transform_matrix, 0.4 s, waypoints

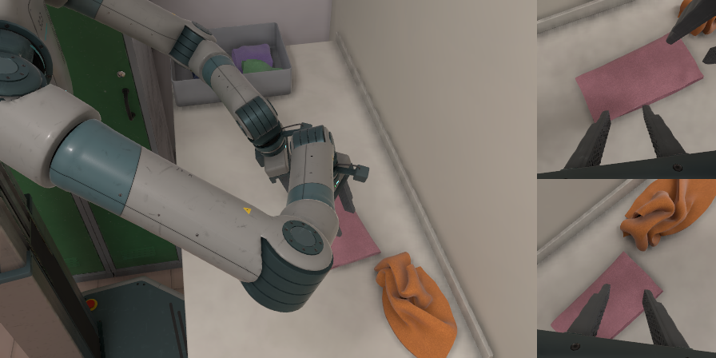R 621 -214 120, 32 -1 -95, -74 -63 -24, 54. L 561 -79 107, 36 0 -93, -24 -97 -10, 54. Base. Camera 258 -855 1029, 20 65 -73, 95 -30 -1
right matrix: 0.591 -0.740 0.320 0.621 -0.779 -0.627 -0.013 -0.214 0.210 -0.242 -0.947 0.120; gripper: 0.054
left matrix: 0.900 -0.243 0.361 0.561 -0.262 -0.965 0.002 -0.079 0.348 -0.097 -0.933 0.107; gripper: 0.054
base: 0.000 0.000 0.000

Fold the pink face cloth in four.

right matrix: 0.855 -0.500 0.138 0.655 -0.504 -0.864 -0.006 -0.176 0.122 -0.064 -0.990 0.112; gripper: 0.057
left matrix: 0.930 -0.159 0.331 0.566 -0.169 -0.986 0.001 -0.089 0.326 -0.057 -0.944 0.100; gripper: 0.058
